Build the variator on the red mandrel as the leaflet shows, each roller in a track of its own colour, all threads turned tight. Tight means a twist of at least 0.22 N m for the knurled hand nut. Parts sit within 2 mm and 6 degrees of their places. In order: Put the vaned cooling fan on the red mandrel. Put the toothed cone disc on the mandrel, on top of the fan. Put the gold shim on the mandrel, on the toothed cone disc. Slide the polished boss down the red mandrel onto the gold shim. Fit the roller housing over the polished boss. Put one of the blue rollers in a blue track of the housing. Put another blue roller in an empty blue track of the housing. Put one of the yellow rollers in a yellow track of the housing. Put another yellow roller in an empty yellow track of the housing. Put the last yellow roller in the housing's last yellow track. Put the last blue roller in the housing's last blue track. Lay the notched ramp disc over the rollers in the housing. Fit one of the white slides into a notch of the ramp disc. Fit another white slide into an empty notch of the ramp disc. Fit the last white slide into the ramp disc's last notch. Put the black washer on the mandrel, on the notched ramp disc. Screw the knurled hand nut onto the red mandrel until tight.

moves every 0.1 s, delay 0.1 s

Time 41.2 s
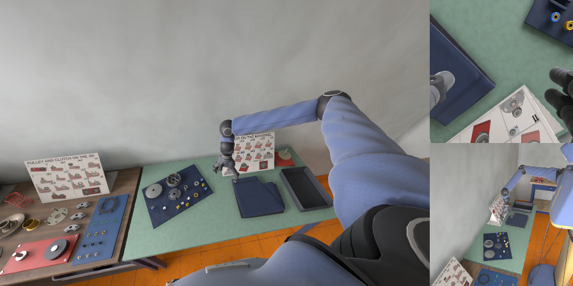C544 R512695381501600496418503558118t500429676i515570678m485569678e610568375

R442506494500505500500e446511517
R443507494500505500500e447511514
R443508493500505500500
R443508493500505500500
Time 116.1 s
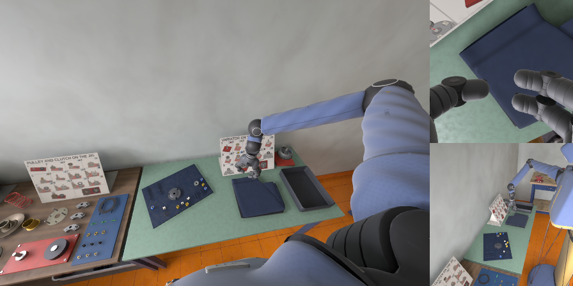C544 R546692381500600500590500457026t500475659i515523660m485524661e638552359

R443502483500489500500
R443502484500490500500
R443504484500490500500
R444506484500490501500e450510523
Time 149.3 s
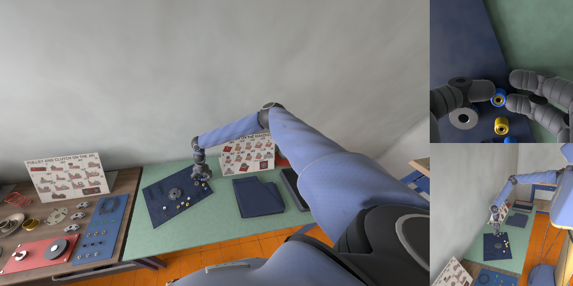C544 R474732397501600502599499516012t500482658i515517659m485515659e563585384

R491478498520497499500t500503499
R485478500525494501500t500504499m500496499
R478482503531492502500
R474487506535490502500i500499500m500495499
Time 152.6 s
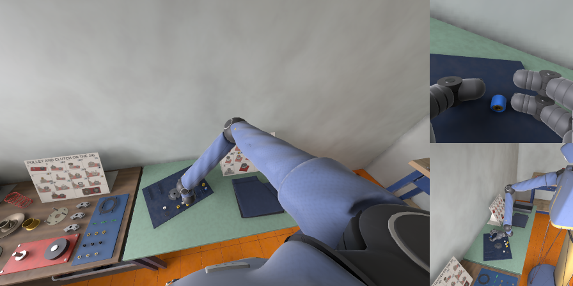C544 R451725405485541590593475527030t500470660i515522660m485523660e524599377

R500493498478515521500t500506499
R501496497475520525500
R499496498473523526500t500503499
R498496498472526526500e556520494
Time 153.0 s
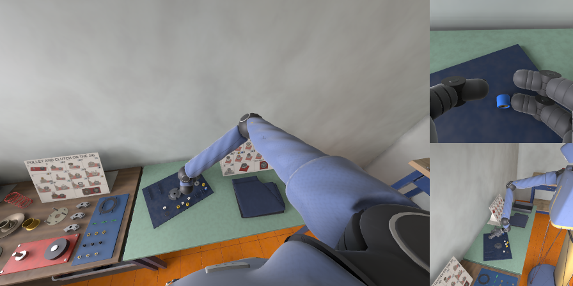C544 R451723404489564576599510505025t500475659i515522660m485523660e541596381

R498496498473528523500e543526489
R499496499473531520500e530527488
R498496499473534517500e516524489
R498497499474536515500e505519491
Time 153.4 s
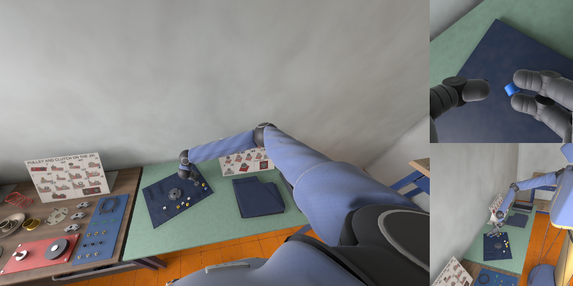C544 R450723403492586551584533457024t500476659i515522660m485523660e559606377

R499497499475537511500
R499497499476537508500e487508497
R498497498477534505500e480491505
R498497499481530502500e476475512
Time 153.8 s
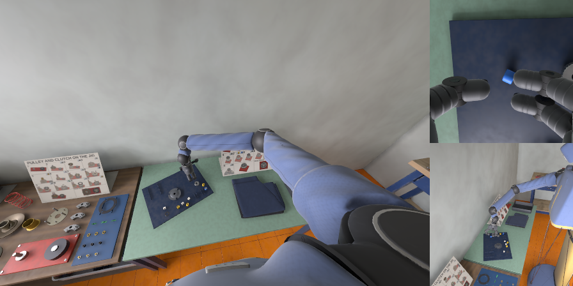C544 R450722402497598520544519412024t500476659i515522660m485523660e558613374

R499497500485524500500e477472513
R499497500490517499500e482479509
R500497500494510499500
Re493494502
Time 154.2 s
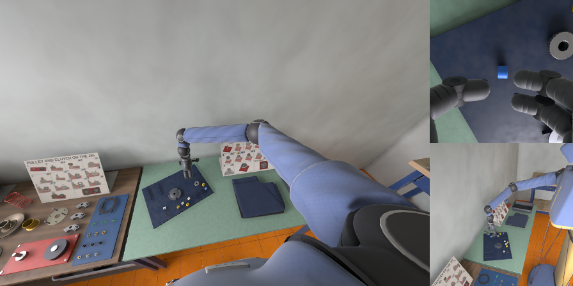C544 R450722402500600502514502401024t500476659i515522660m485523660e551603378

R500499499
hold
hold
hold
R499499499
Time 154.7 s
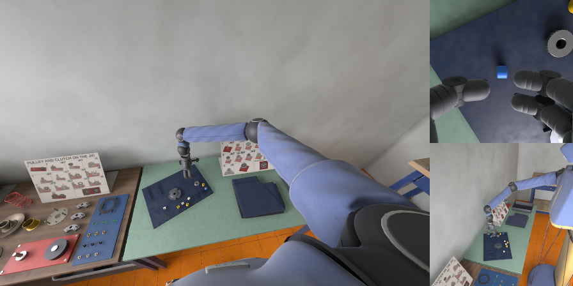C544 R450722402500600500513500401024t500476659i515522660m485523660e550602379

R498499500
hold
hold
hold
R500501498500497500500
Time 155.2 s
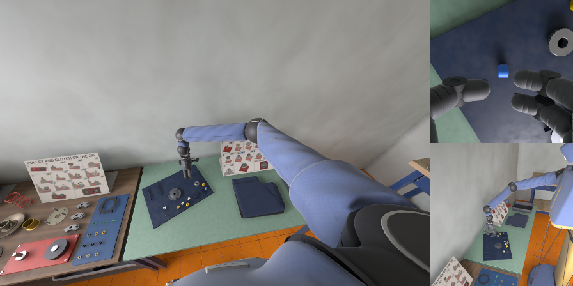C544 R450722402500600500513500401024t500476659i515522660m485523660e549602379

R500505497500494500500
R500508497500492500500
R500510497500492500500
R500513498
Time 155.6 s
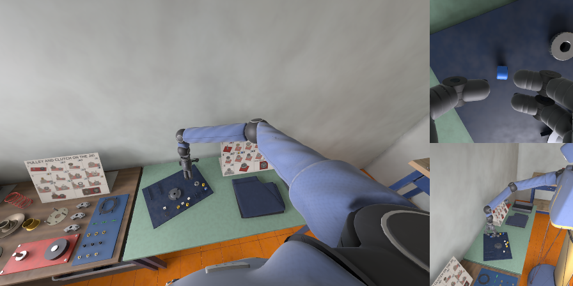C544 R450724402500600500520500402024t500476659i515522660m485523660e549602378

R500513498
R500507499
hold
R500499499
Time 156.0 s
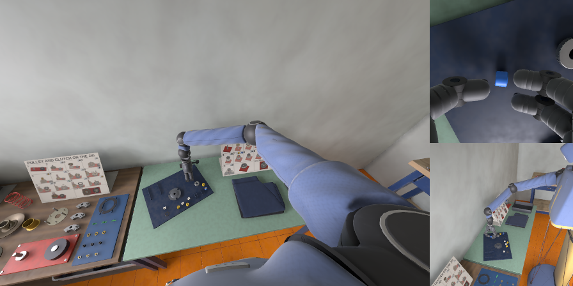C544 R450729401500600500524500403024t500476659i515522660m485523660e548604377

hold
Rt500504500i500496500m500495500
Ri500495500
Rt500504500i500495500m500495500
Rt500504500i500495500m500494500
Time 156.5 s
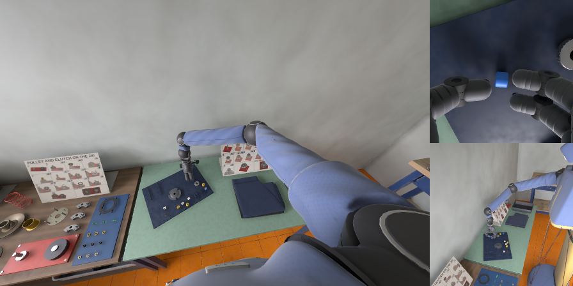C544 R450729402500600500524500403019t500478659i515520660m485520660e548604378

Ri500495500m500495500
Rt500503500i500495500m500495500
Rt500504500i500495500m500494500
Rt500504500i500495500m500494500
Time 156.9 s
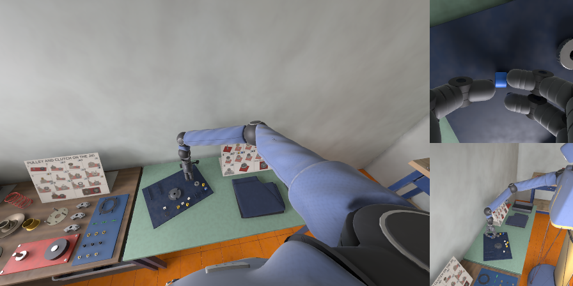C544 R450729402500600500524500403010t500482659i515514660m485514660e548604377

Rt500499500i500500499m500494500
Rt500500499i500499499m500500499
Rt500502498i500497498m500500498
hold
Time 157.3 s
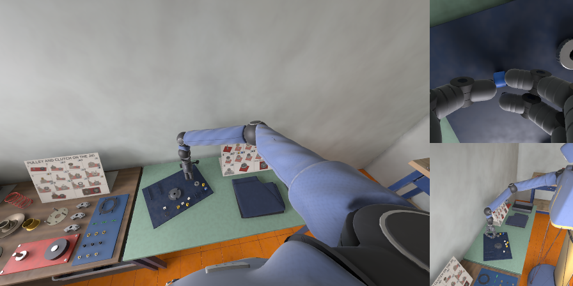C544 R450729402500600500524500403006t500483659i515513660m485508660e548604378

R500498499t500504498i500496499m500499499
R500494499
R499490499m500499500
R499487499i500495498m500499500
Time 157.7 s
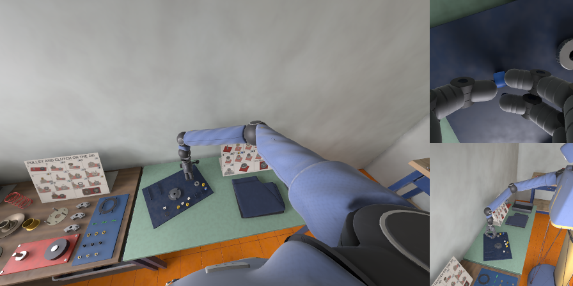C544 R450729401500600500524500403004t500484658i515513660m485508659e548604378

R499487499
R499491499m500499500
R499495499
hold
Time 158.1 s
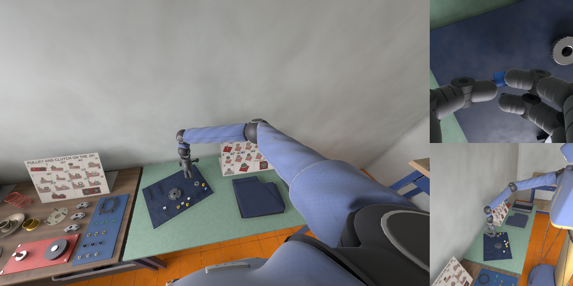C544 R450724402500600500524500403004t500484658i515513661m485507659e549602379

hold
R505491497
R514483496500502500500e515485506
R529478493500505501500e532476509
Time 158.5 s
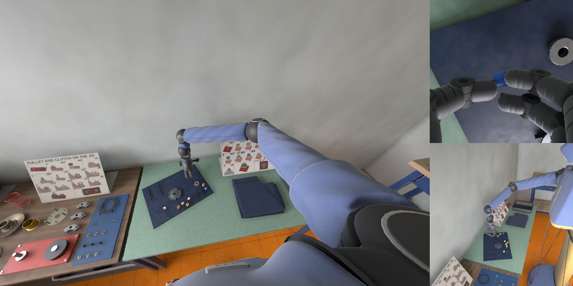C544 R451722401500600500524500403004t500484658i515513661m485507659e550602379

R543479490500508501500e547481505
R551480488500509501500e557489499
R553480488500510502500e560491495
R552480488499510502500
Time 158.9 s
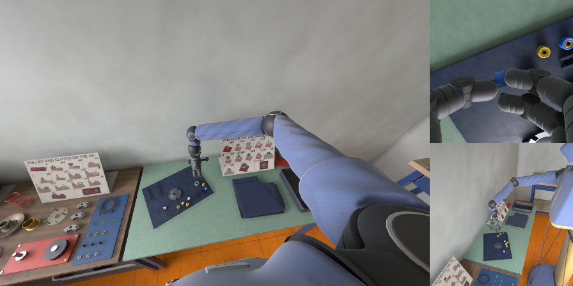C544 R469714397498600501513501401004t500484658i515513661m485507659e568594381

R553479488499509501500
R554480489499509501500
R554480489499510501500
R554482490499510501500
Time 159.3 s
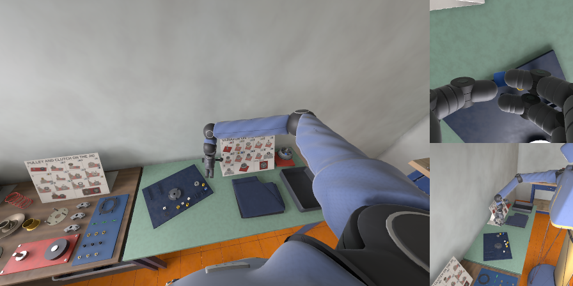C544 R491706393495600502499501400004t500484658i515513661m485507659e594589377

R555484492499510501500
R557487494499510501500e557487476
R557488496500510501500e557486473
R556490497500509502500t500504499i500494497e555486470
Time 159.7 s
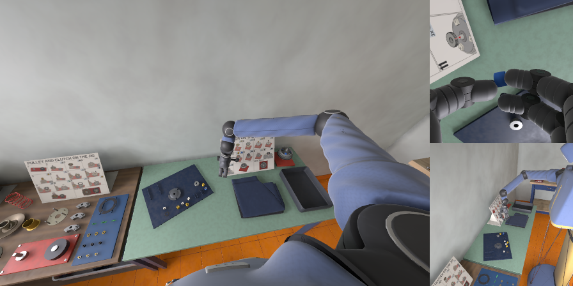C544 R514700391494600502484501401003t500484658i515513661m485507659e617584368

R557491499499509502500e553485468
R558494500499509501500
R557495502499510501500
R558497502499510501500
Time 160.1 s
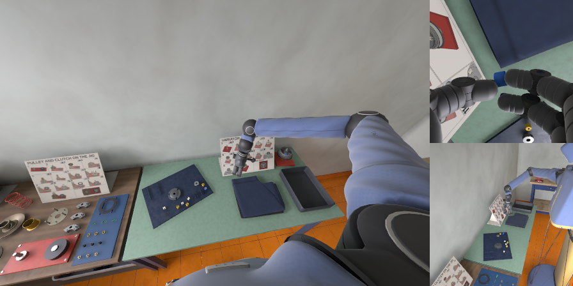C544 R538697391492600502471500404003t500484659i515513661m485507659e638578356

R557497503499509502500
R558497504500509502500
R558497504500510502500
R557498503500510501500
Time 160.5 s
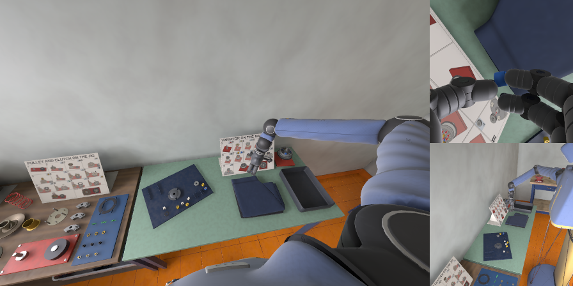C544 R562697394489599503458498409003t500484659i515513661m485507659e656573340

R557497503500509501500
R557496503500509502500
R558497503499510502500
R557497503499510502500
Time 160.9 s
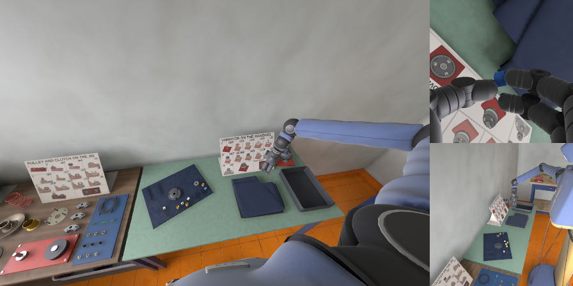C544 R586696396487599504446496416003t500484659i515513661m485507659e668568326

R558497504499510501500
R558497505500510502500
R557497508500510502500
R555497515499511502500
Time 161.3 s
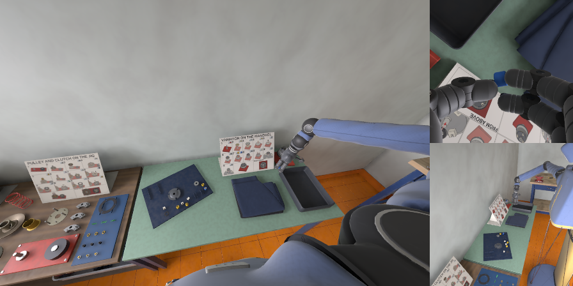C544 R610696398484599504435493425003t500484659i515513661m485507659e675563314

R548498523499511502500
R543498534499512502500
R534498542499512502500e488507523
R523499550499512501500
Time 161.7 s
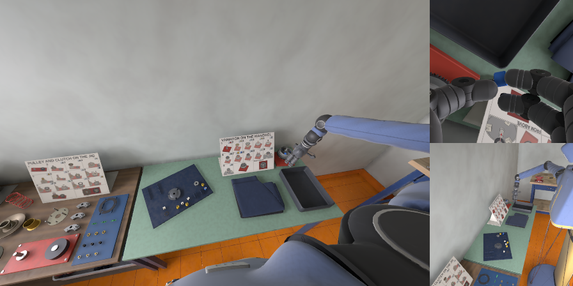C543 R630696411481598505424488437003t500484659i515513661m485507659e676562312

R513499554499512501500
R504500555499511501500
R500499556499510501500
R498500554499509501500
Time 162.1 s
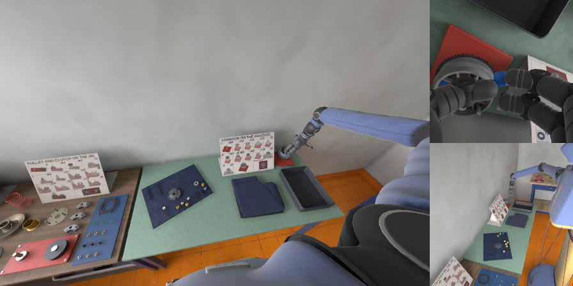C544 R635696433479598505415484450003t500484659i515513661m485507659e668567325

R498500549500508501500
R497499539500506500500
R498498526500504499500
R498498512
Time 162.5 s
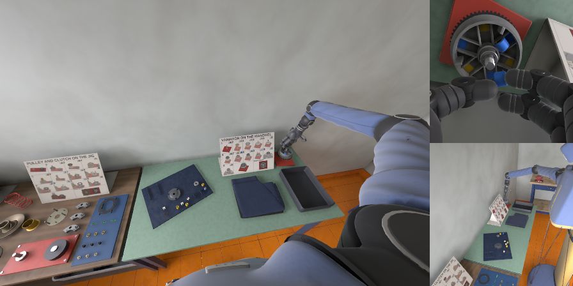C544 R635697452477597505411481459003t500484659i515513661m485507659e654573342

R499497502501501499500
R498497499
hold
hold
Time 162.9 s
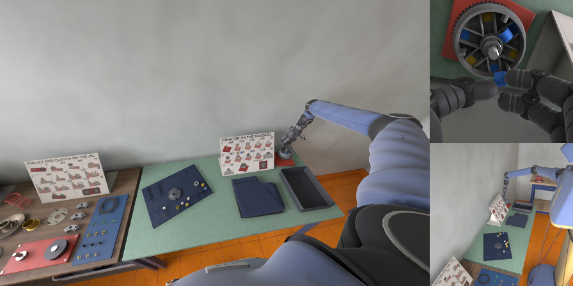C544 R635697454478597506410482460003t500484659i515513661m485507659e651574345

Rt500503499i500493496
R499503499
R500510499
R500515499
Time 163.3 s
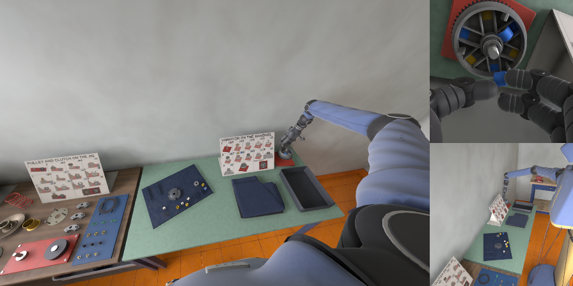C544 R635698454478597506410482460003t500484659i515512661m485507659e651574345

R499515499500501500500e487509510
R499512499
R500508498
R500507497
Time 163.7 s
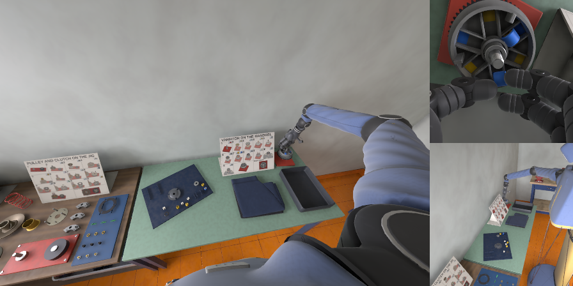C544 R635705455478597506410482461003t500484659i515512661m485507659e648577347

R499503498
R499500499
R500499499
R500499499
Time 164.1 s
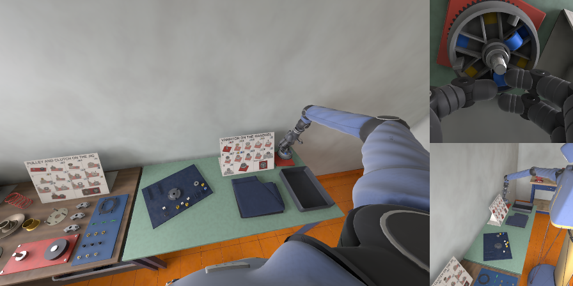C544 R635706455478597506410482461003t500484659i515512661m485507659e648578347

R500499500501500499500
R500500499503500496500
R499500498505500492500
R497499497506500491500
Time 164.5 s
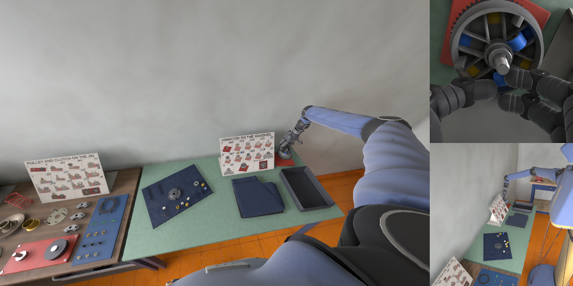C544 R636707455482598509409487461003t500484660i515512661m485507659e648578346

R497499497505500493500
R497499497503500496500
hold
hold
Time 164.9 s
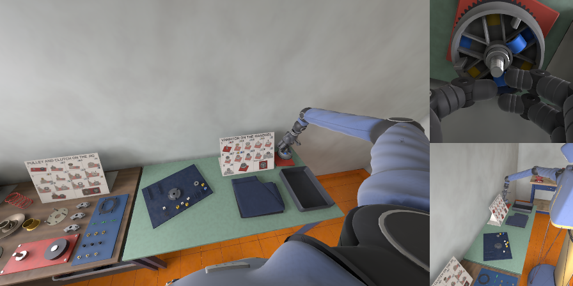C544 R635707455491598514408497460003t500484660i515512661m485507659e653576342

hold
hold
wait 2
R500497498
hold
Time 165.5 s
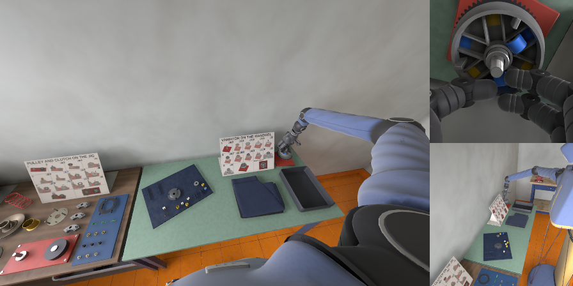C544 R635707455490598515408497460003t500484660i515512661m485507659e653576342

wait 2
Rt500502499i500497498
Rt500500501i500499500
Rt500498500i500502500m500502500
Rt500497500i500503500m500503500
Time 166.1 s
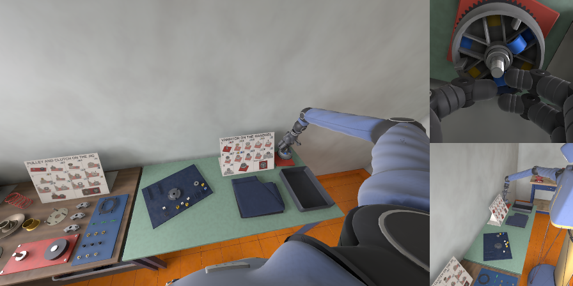C544 R635707455490598515408497460003t500484660i515512661m485507659e653576342

Rt500495499i500505500m500506500
Rt500498499i500505500m500508501
Rm500507501
Ri500501499m500505501
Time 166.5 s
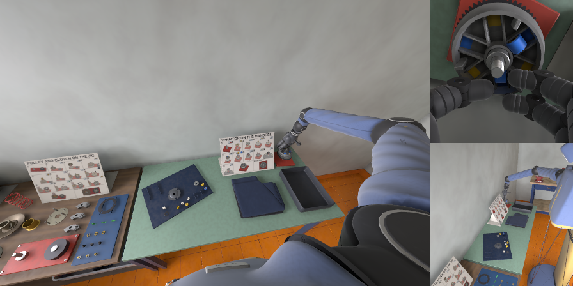C544 R635707455490598515408497460013t500480659i515517661m485513659e653576342

hold
Rt500501500
R499495499
R499490499
R500484499
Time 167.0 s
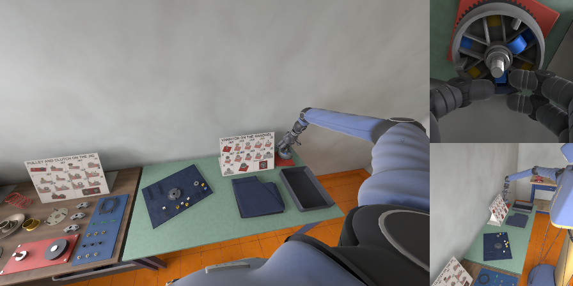C544 R635707455490598515408497460014t500481659i515517660m485517660e653576342

R500478498
R499476498
R498478499
R499485499
